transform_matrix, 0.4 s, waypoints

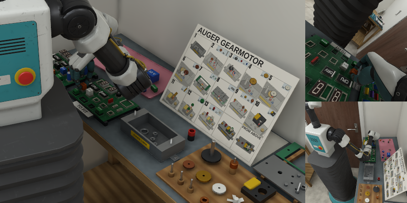R 339 -306 40, 1 0 -100, -30 95 0, 5, tips 15 32 124, 16 60 126, 7 44 68, -10 41 61, -21 40 55. Base. Camera -1094 127 1039, 73 -36 -58, -40 -91 6
matrix: -0.954 -0.299 0.007 0.339 -0.299 0.954 -0.002 -0.306 -0.006 -0.004 -1.000 0.040; gripper: 0.005; thumb: 0.015 0.032 0.124; index: 0.016 0.060 0.126; middle: 0.007 0.044 0.068; ring: -0.010 0.041 0.061; little: -0.021 0.040 0.055
base: 0.000 0.000 0.000

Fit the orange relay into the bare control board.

matrix: -0.955 -0.298 0.008 0.338 -0.298 0.955 -0.003 -0.307 -0.006 -0.005 -1.000 0.037; gripper: 0.000; thumb: 0.017 0.052 0.117; index: 0.019 0.041 0.118; middle: 0.007 0.044 0.069
